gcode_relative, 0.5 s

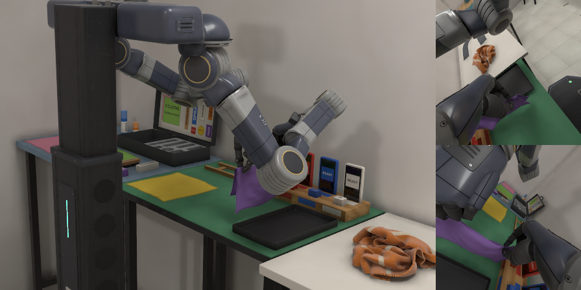R 414 -164 166, 0 21 -98, 0 98 21, 0, tips 16 38 123, 17 54 124, 7 45 63, -10 43 56, -22 42 51. L 263 -165 165, 0 23 -97, -1 97 23, 0, tips 15 -42 123, 16 -56 124, 7 -45 62, -10 -43 56, -22 -42 51. Base. Camera -834 -1268 628, 65 72 -25, 74 -67 2

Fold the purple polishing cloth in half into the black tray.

T1 G91 G1 X0.7 Y-54.8 Z-38.0 A8.6 B-0.1 C-0.2 S0.0
T2 G91 G1 X-0.2 Y-55.0 Z-38.1 A8.6 B0.3 C0.3 S0.0
